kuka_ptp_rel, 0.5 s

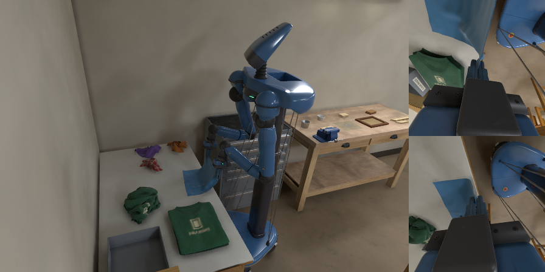R joints -4 -29 140 2 -102 95, 278 -194 127, 15 5 -99, -99 1 -15, 6. L joints -50 -16 131 -16 -113 -46, 279 66 128, 21 15 -97, -98 1 -21, 5. Torso joints 758. Base. Camera 752 1410 1206, -23 -85 -48, -97 25 3

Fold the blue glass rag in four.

R: PTP_REL {A1 -0.17, A2 -0.21, A3 0.18, A4 -0.05, A5 0.10, A6 0.14}
R: GRIP(4.2)
L: PTP_REL {A1 -0.16, A2 -0.17, A3 0.18, A4 -0.04, A5 0.01, A6 0.15}
L: GRIP(0.0)
